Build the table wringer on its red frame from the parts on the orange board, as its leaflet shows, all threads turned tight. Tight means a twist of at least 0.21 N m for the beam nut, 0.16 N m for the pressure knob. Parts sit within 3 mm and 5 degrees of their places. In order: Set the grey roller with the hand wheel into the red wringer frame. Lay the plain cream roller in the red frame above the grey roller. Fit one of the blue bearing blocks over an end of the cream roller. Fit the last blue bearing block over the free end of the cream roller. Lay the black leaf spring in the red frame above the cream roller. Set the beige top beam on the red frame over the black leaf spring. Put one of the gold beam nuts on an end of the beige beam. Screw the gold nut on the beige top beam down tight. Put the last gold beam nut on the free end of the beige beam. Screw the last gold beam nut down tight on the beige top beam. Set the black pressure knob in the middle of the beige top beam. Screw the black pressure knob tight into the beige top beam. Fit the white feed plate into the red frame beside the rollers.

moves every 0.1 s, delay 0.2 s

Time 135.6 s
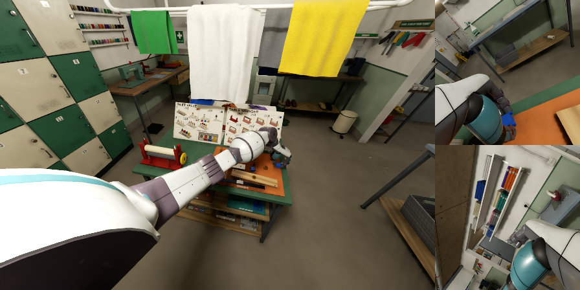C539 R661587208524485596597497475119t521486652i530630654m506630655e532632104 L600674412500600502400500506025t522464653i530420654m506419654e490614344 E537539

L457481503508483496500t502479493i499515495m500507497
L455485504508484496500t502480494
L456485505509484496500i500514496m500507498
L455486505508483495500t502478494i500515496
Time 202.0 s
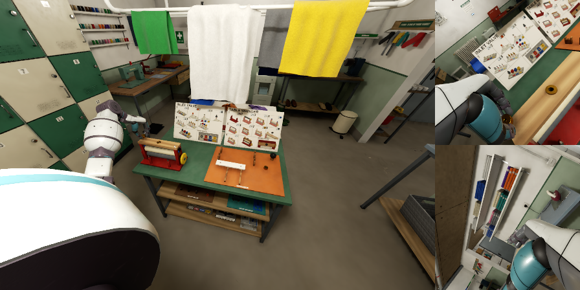C539 R661587208524485596597497475119t521486652i530630654m506630655e532632104 L377641447497600500433498426019t521462653i530423655m506422655e387613327 E537539

L499499499500512499500t501500500m500499500
L500499500499488499500t501501500i500499500e503513493
L501500500499467500500t500501500i500498500m500499499
L500500500500453500500t500503500i499497500m500499499
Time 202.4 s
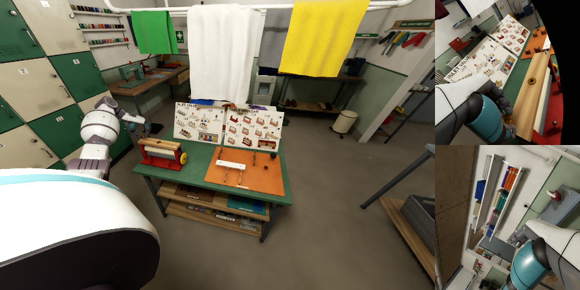C539 R661587208525485596597497475119t521486652i530630654m506630655e532632104 L377641447498600500416499445022t522463653i530422655m505420655e386604333 E537539

L500500500501446500500t500505500i499493500m501495499e516546469
L501500501501444501500
L502500502501444501500t500503500i500495500m501496500e529533486
L501500502501445502500i500499500m500499500
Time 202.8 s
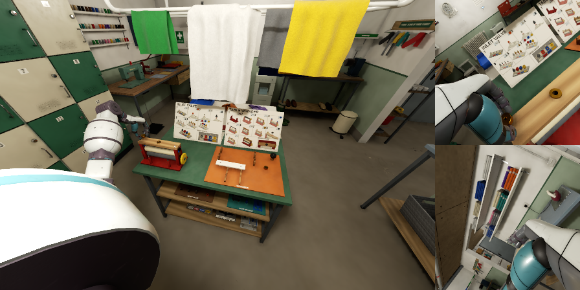C539 R661587208525485596597497475119t521486652i530630654m506630655e532632104 L377641447500600499468499405030t522466653i529416655m506417654e390620323 E537539

L501500503501445502500i500501500m500501500
L501500503500444502500t499498500m500501500
L501500502500444502500t499495500i500505500m500504500
L501500502500445503500i500506500m500505500
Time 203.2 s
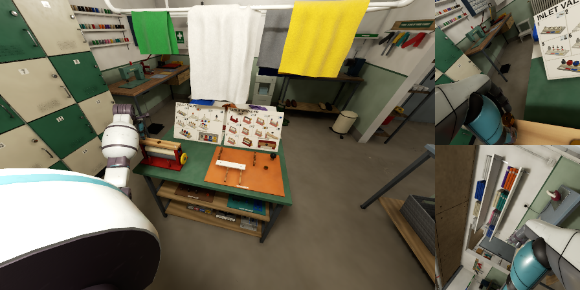C539 R661587209525485596597497475119t521486652i530630654m506630655e532633105 L377642448501600499555499416033t522468653i529415655m506415654e406632323 E537539

L501500502500453503500t500495500i500506500
L501499502499465502500i500502500m500505500
L500499500499489502500t501497499i500503499m499500500
L500500499499512502500t501487496i500509497m500503499
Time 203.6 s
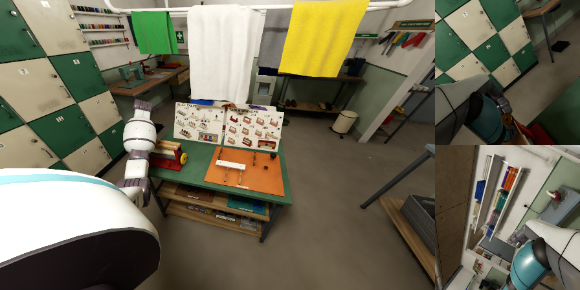C539 R661587209525485596597497475119t521486652i530630654m506630655e532633104 L377641448500600501593500463024t521464654i529420655m506420654e417630331 E537539

L500501499499534501500t502479493i500515495m500505497
L500500499499548500500
L499499498500554499500i500515496m500505498
L499499498500556499500
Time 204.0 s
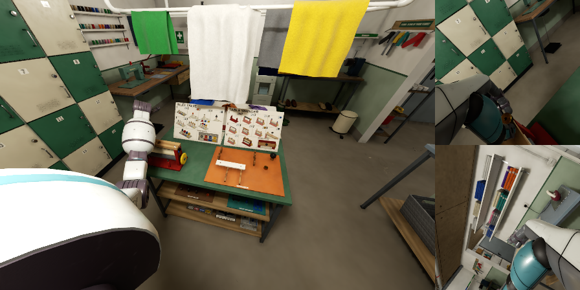C539 R661587209524485596597497475119t521486652i530630654m506630655e532632104 L377642448498600499576501434018t522460652i530421654m506422653e413632327 E537539

L499499498500557499500
L499498498500556498500t502482495
L498498498500556498500t502484495i499513496m501504499
L498498498500556498500t502485496i499512496m501504499
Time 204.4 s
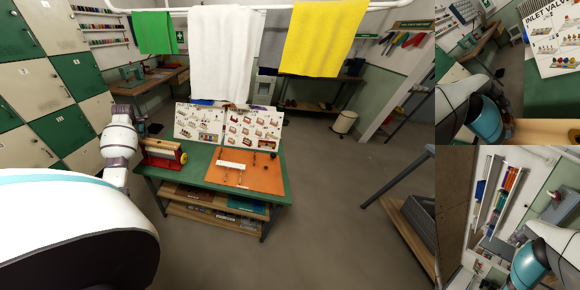C539 R661587209524485596597497475119t521486652i530630654m506630655e532632104 L377642448497600499516499401018t521460652i531421655m506422653e401631320 E537539

L499498499500556498500t502487496m500503499
L499498499499556498500t501489497i499510497m500503499e484452533
L499498499499548498500t501495499i500504499m500501500
L499498499499535498500t501500500i500499500m501500500
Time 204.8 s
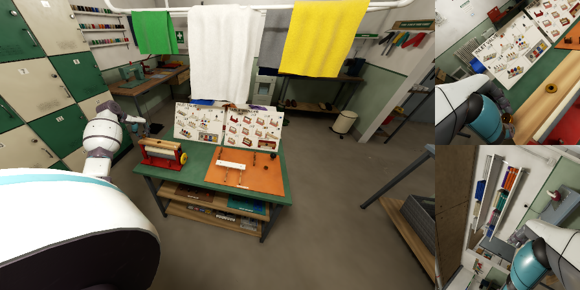C539 R661587209524485596597497475119t521486652i530630654m506630655e532632104 L377642447497600500440498420018t521460653i530421655m506422654e388618324 E537539

L500497499500511499500t501500500m500499500
L500497499500488499500t501500500i500499500
L500499499500474500500t500500499i500499500m500499499
L500499499500472500500t500502499i500497500m500498499
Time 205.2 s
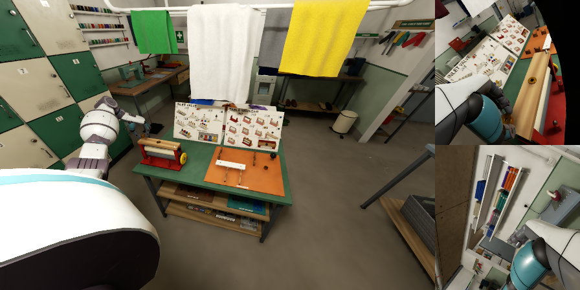C539 R661587208525485596597497475119t521486652i530630654m506630655e532632104 L376641447499600500419499442022t521462653i530420655m506420654e385606331 E537539

L501499500500480500500t500504500i500495500m500496500
Lt500504500m500496500
L500500501501498500500t500502500i500498500
Lt500502500m501500500
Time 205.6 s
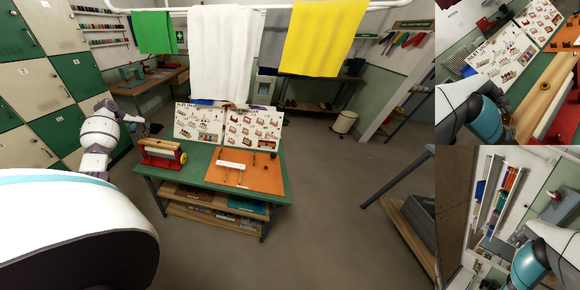C539 R661587208525485596597497475119t521486652i530630654m506630655e532632104 L377641447499600499438499422028t521464652i530416655m506417654e386613326 E537539

L500500499500499500500t500502501i500501500m500501501
L500500500500491500500
L501501501500480500500t500502501
L502502502500466500500
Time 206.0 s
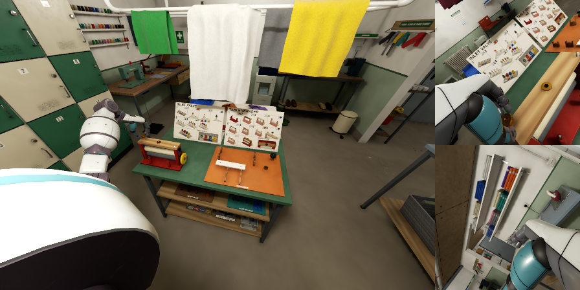C539 R661587208525485596597497475119t521486652i530630654m506630655e532632104 L377641447499600500440499420031t521467653i530415655m506415654e386614325 E537539

L502501501500454501500i499500500e520531484
L501500501500447501500
L502500501501445501500
L501501502501445502500
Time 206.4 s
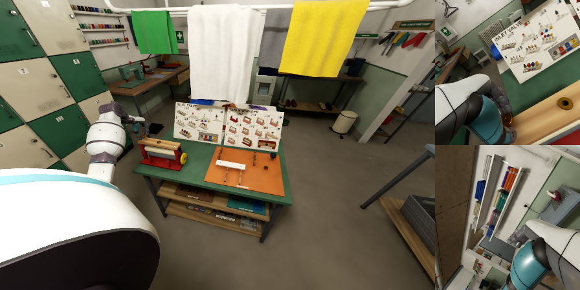C539 R661587209525485596597497475119t521486652i530630654m506630655e532633105 L377641448500600499499499400032t521468653i530415655m506416655e393626319 E537539

L501501502501445502500t501498500i500502500m500502500
L501500502500444502500t501495500i500505500m500505500
L501501502499445502500t500494500i500506500m500506500
L501500502499454502500t500495500i500506500m500506500
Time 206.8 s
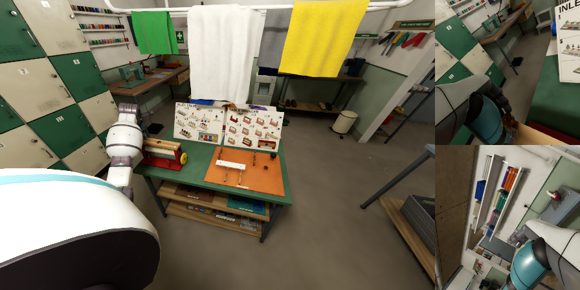C539 R661587209525485596597497475119t521486652i530630654m506630655e532633105 L377641448501600500563500422031t521467653i529416655m506417655e403631322 E537539

L501500501499466502500t500494499i500504499m500502499
L500500500499488502500t501486496i500509497m500504498
L500499499499512502500t502482494i500511496m500505497
L499499498499533501500t502486496i500510497
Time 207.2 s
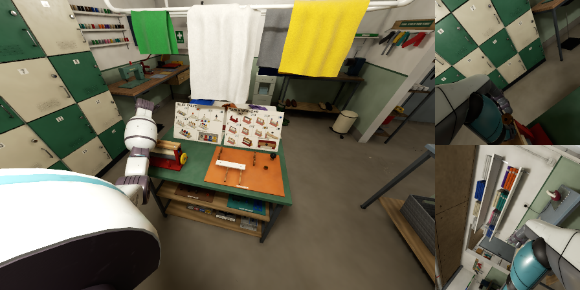C539 R661587208525485596597497475119t521486652i530630654m506630655e532633104 L377641449500600500595500470021t521462653i530421655m506421655e417628333 E537539

L499499498500547500500i500510497m501505498
L499499499500554500500
L499499498500556499500t500487496
L499499498500557498500
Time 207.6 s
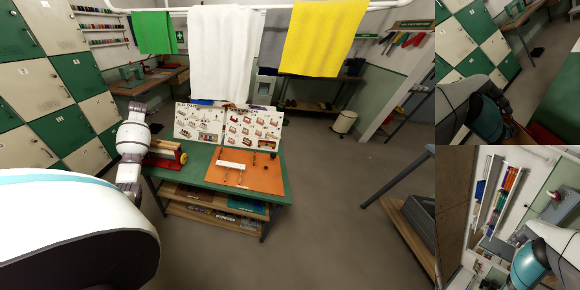C539 R661587208524485596597497475119t521486652i530630654m506630655e532632104 L377642448498600499562500421018t523461653i530422654m506423654e406632323 E537539

L499499499500557498500t500488497m500504499
L499498499500555498500
L499498499500554498500i499509498
L499498499500554498500t500489497
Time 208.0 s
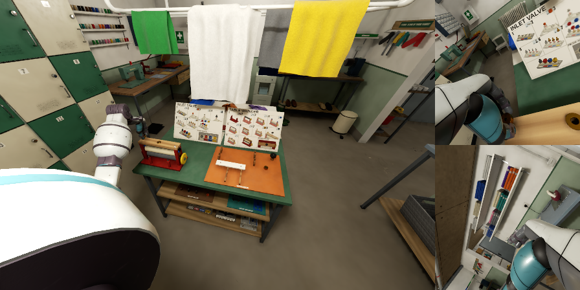C539 R661587208524485596597497475119t521486652i530630654m506630655e532632104 L377642448497600499486498401019t522461653i530422654m506422654e391625319 E537539

L499498499500553498500t500490497i499508498e487456530
L499498499500547498500t500495499i500504499m500502500
L500498500499537498500t501500500i501500500m500499500
L500498500499516499500t501500500i501499500
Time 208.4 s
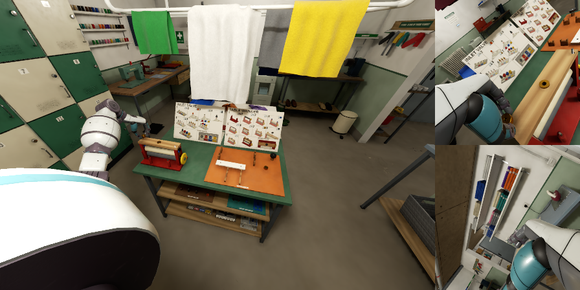C539 R661587209524485596597497475119t521486652i530630654m506630655e532633104 L377642448498600500423498436019t522462653i530422655m506423654e385608330 E537539

L500497500500492499500t500500499i500498500
L500498499500471500500m500499500
L500499499500457500500t499500500i500498500m500498500
L501500500501449500500t500505500i500495500m500494500e510546468
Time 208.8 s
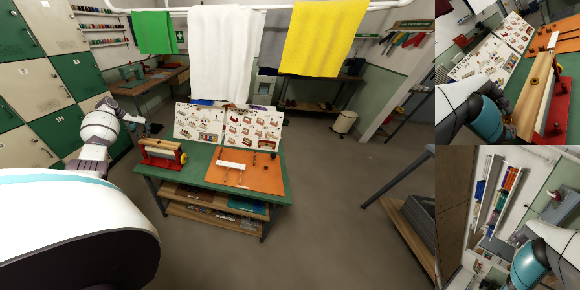C539 R661587209525485596597497475119t521486652i530630654m506630655e532632104 L377641448499600500421499439022t523463653i530420655m506421654e385605332 E537539

L501500501501447500500i500495500m500494500
L501501501501447501500t500504500m500496500
L501500501501447501500t499502500i500499500m500499500e526528491
L501501501501446501500i500501500
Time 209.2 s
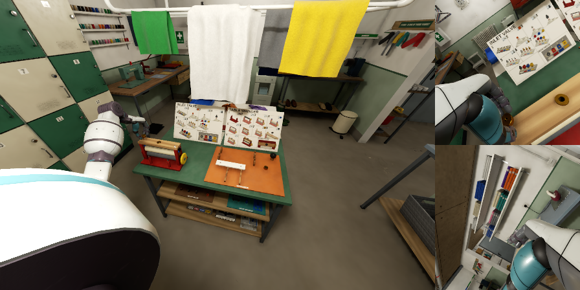C539 R661587208525485596597497475119t521486652i530630654m506630655e532632104 L377641448500600499490499401033t522468653i530415655m506415655e389624319 E537539

L501500502501445502500
L501500503500445502500t500497500i499503500m500503500
L501501503500445502500t500495500i499505500m500505500
L501501502499448502500i500506500m500505500
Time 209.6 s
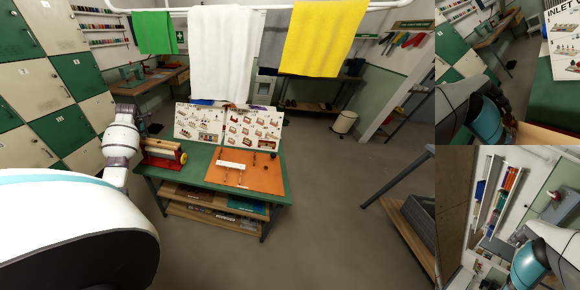C539 R661587209525485596597497475119t521486652i530630654m506630655e532633105 L377641448501600500555500416033t521468653i530416655m506415654e400630320 E537539

L501501501499458503500t500496500i500506500m500505500
L500499500499476503500t500497500i500501500m500504500
L500500499499500502500t501492498i500506498m500502499
L500500499499523501500t502482495i500512496m500504498
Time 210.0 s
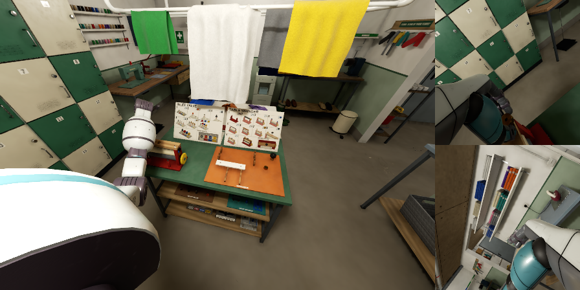C539 R661587208525485596597497475119t521486652i530630654m506630655e532633104 L377642448500600500595500469022t521463653i530421655m506422655e415627332 E537539

L500500499500541500500t501485495
L500499499500551500500t501484495i499513496m501505498
L499499498500555499500t501484495i499514496m501506498
L499499498500556499500
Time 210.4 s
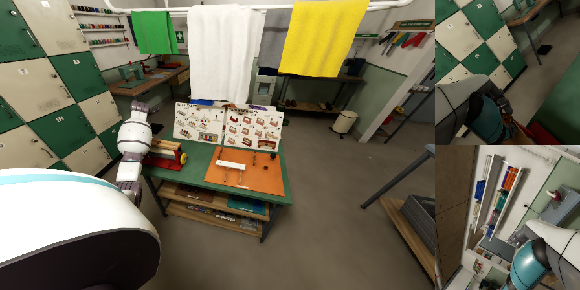C539 R661587208524485596597497475119t521486652i530630654m506630655e532632104 L378642448498600499569500428018t522460652i530422655m505422654e406631324 E537539

L499498498500557498500
L499498498500556498500t500485496i499513496m500505498
L498498499500555498500t500486496i499512496
L499498499500554498500t500488497i499511497m500504499
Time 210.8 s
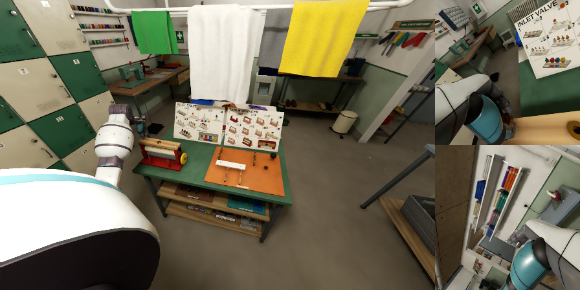C539 R661587208524485596597497475119t521486652i530630654m506630655e532632104 L377642448497600498505499400018t522461652i530422655m506423654e395628318 E537539

L499498499500553498500t500489497i500510497
L499498499500550498500t500492498i500507498m500502499
L499498499499542498500t501497499i500502499m500501499
L499497500499528498500t501500500i500499500m500500499
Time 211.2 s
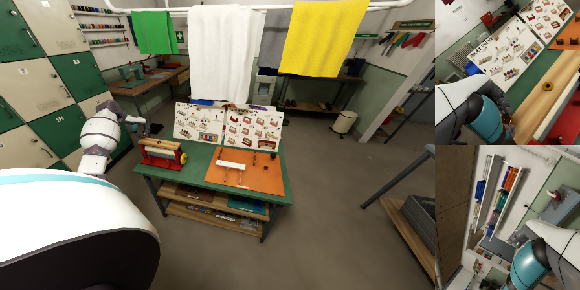C539 R661587208524485596597497475119t521486652i530630654m506630655e532632104 L377642447497600500435498424019t521461653i530422655m505423654e384614324 E537539

L500497500500504499500t501500500i500499500m500499500
L500497500500483500500t500500499i500499500m500499500
L500498499500473500500t500500499i500499500m500498500
L500498499500473499500t500503500i500496500m500496500e503528480
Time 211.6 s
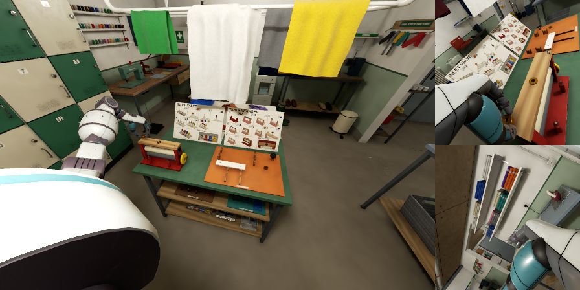C539 R661587208525485596597497475119t521486652i530630654m506630655e532632104 L377642447498600500420498440022t522463653i530421655m505422654e383605330 E537539

L500500500501483500500t500504500i500495500m500495500
Li499495500m500496500
Li500498500
Lt500501500
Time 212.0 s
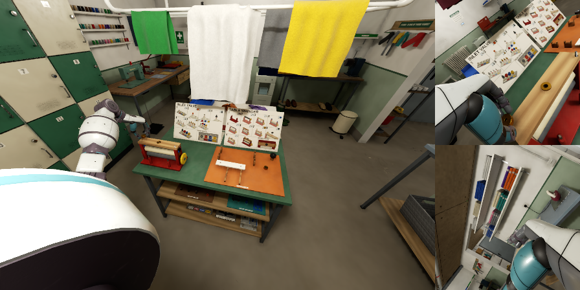C539 R661587208525485596597497475119t521486652i530630654m506630655e532632104 L377641447499600500438499421029t522466653i530417655m505417654e383612325 E537539

L500501499
hold
L501501500
L501501500t499501501
hold
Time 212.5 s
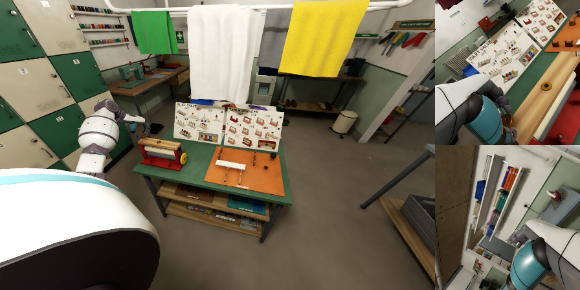C539 R661587208525485596597497475119t521486652i530630654m506630655e532632104 L377641447499600500438499422032t522467653i530415655m505416654e383613325 E537539

hold
hold
L500500500499498500500
L500500500500489500500
L500500500500477500500m501500501
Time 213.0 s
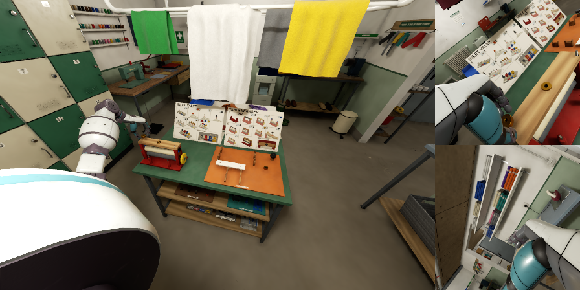C539 R661587208525485596597497475119t521486652i530630654m506630655e532632104 L377641447499600500438499422033t521468654i530415655m505416654e383613324 E537539

L501502500500464500500
L501500501501454500500e516530483
L501500500501449501500
L501500501501447501500
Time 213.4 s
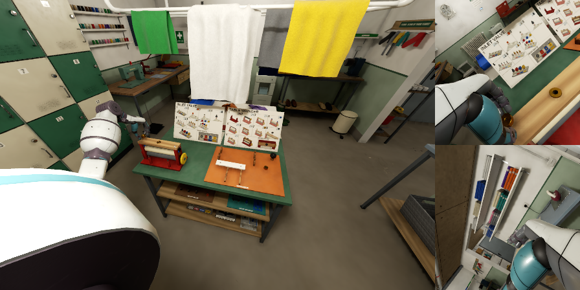C539 R661587208525485596597497475119t521486652i530630654m506630655e532632104 L377641447499600499464499407033t521468654i530415655m506415655e385619320 E537539

L501500502500446501500
L501500502500445502500t500498500i500501500m500502500
L501500502500445502500t500494500i500505500m500505500
L501501502500446502500m500506500
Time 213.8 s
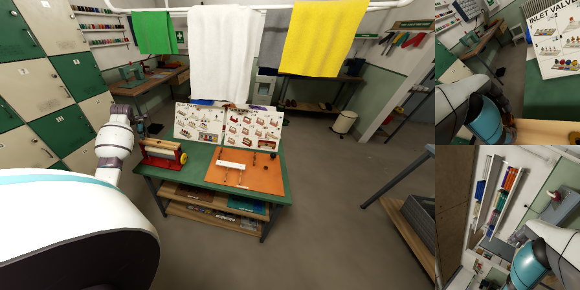C539 R661587209525485596597497475119t521486652i530630654m506630655e532633105 L377642448501600499538499407033t521468654i530415655m506416655e395629318 E537539

L501501502500454502500t500494500i500505500m500506500
L501500501499466503500t500498499i500502499m500501499
L500500500499488502500t501492497i500505498m500501498
L500500500499512501500t502486496i499509497m500503498
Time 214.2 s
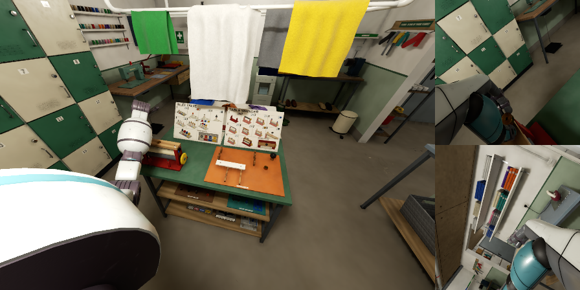C539 R661587208525485596597497475119t521486652i530630654m506630655e532633104 L377642448501600501591500458023t521463654i530419655m506421655e410628329 E537539

L499500498499533501500t502484495i499511497m500505498
L499499498499547500500t502478493i499515496m500507498
L499499498500555500500i500515495m500507497
L499499498500556499500t500479493i500516495m500508497
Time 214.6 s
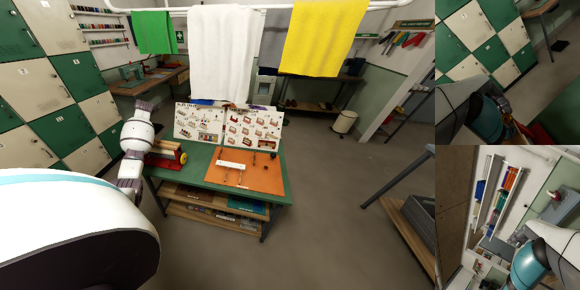C539 R661587208525485596597497475119t521486652i530630654m506630655e532632104 L377642448499600500586501450019t522460652i530421654m506422654e409629327 E537539

L499498498500555499500t500481494m501507498
L499498499500554498500t500483494i499514496m501506498
L499498499500554498500t500484495i499513496
L499498499500554498500t500485496i499512497
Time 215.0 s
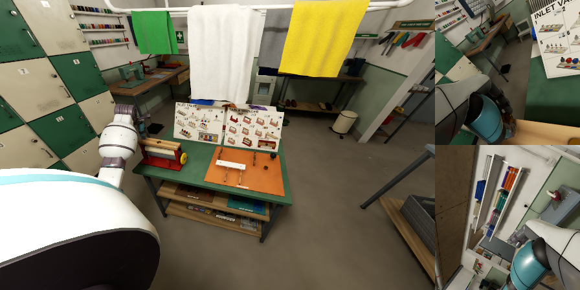C539 R661587208524485596597497475119t521486652i530630654m506630655e532632104 L378642448497600499526499403018t522459652i530421654m505422654e394628318 E537539

L499498499500553498500i500511497m500506498
L499498499499553497500t500486496e490458531
L499498499499548498500t500493498i500505499m500503499
L500498500500538498500t501500500i499500500m501500500
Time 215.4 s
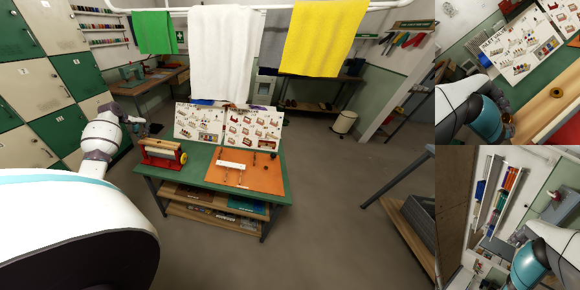C539 R661587208524485596597497475119t521486652i530630654m506630655e532632104 L377642447497600500452498412018t521460653i530422654m506422654e383616321 E537539

L500497499t501500500i499499500m501499500
L500497499499495499500i500498500
L501498500499474500500t500499499i500498500m500499500
L501498500500459500500t500500499i500498500m500499500
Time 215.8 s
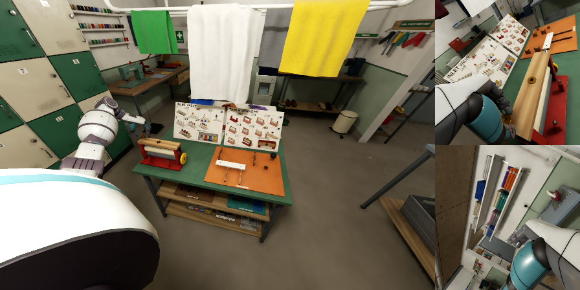C539 R661587208525485596597497475119t521486652i530630654m506630655e532632104 L377642447499600500414499449021t522463653i530421654m506421654e382602332 E537539

L501499500501451500500t500503500i500496500m500496500e505542466
L501500500501449500500t500503500i500498500m500496500
L501500501501449501500m500496499
L500501502501448501500t500503500m500499500e521529489
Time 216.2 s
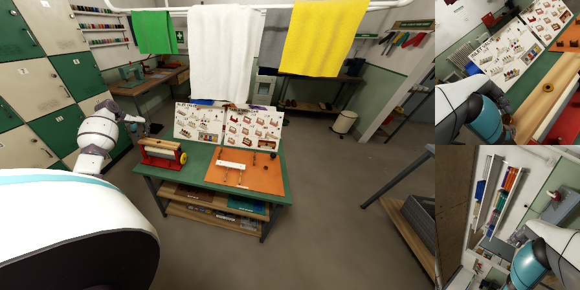C539 R661587208524485596597497475119t521486652i530630654m506630655e532632104 L377641447499600499450498413024t521463653i530418654m506419655e382614322 E537539

L500500502501447501500i500499500
L501500501501445502500
L501499502501444502500t500499500m500501500
L501500502500444502500t500496500m500504500
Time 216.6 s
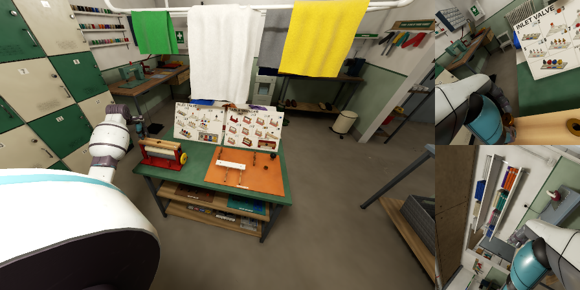C539 R661587208525485596597497475119t521486652i530630654m506630655e532632104 L377642447501600499522499402030t521467653i530417654m506416654e390626317 E537539

L500501502500446502500m500505500
L500501502500455503500m500505500
L500501501499469503500t500497500m500504500
L500499500499493502500t500501500m499500500
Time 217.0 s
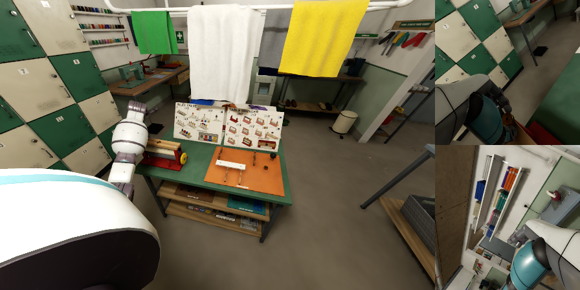C539 R661587208525485596597497475119t521486652i530630654m506630655e532633104 L377642448501600501589499454026t521464653i530416654m506420655e408628329 E537539

L500499499499516501500t501489497i500508498m500504498
L499499499500536501500t502478493i500516496m500508497
L499499499500549500500t502477493i500515496m501508497
L499499498500555499500t502477492i499515496m501508497
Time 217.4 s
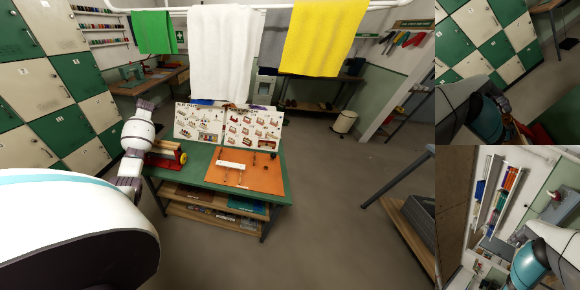C539 R661587208525485596597497475119t521486652i530630654m506630655e532632104 L377642448499600499592500460023t521462653i530417654m505421654e409627329 E537539

L499498499500556499500t502475491i499515495
L499498499501555499500t502475491i499517495m500510497
L499498499501554498500t502478492i499515495
L499498499500552498500t502479493i499514496m500508497
